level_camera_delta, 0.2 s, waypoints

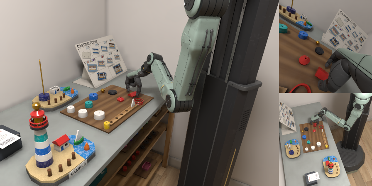R -4 592 1263, -2 100 2, -74 -3 68, 35, tips 19 19 149, 19 94 150, 8 52 89, -13 48 80. Base. Camera 634, 3 43 90, 100 -6 0

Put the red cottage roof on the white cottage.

R500511500500500501494t500503500i500494500m500500500r500500500 B500500500
